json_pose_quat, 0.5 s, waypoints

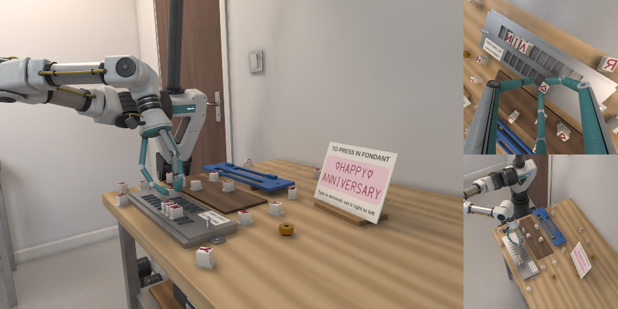R 561 -223 42, 36 7 -93, -93 -3 -36, 31, tips 0 -23 199, 18 11 199, -18 11 199. Camera 1302 -502 268, -84 52 -19, 53 85 -4
{"arm": {"position": [0.561, -0.223, 0.042], "rotation": [0.152, -0.710, 0.679, -0.106], "gripper": 0.031, "thumb": [0.000, -0.023, 0.199], "index": [0.018, 0.011, 0.199], "middle": [-0.018, 0.011, 0.199]}}

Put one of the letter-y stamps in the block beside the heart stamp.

{"arm": {"position": [0.571, -0.225, 0.064], "gripper": 0.038, "thumb": [0.000, -0.026, 0.199], "index": [0.023, 0.013, 0.200], "middle": [-0.022, 0.013, 0.200]}}
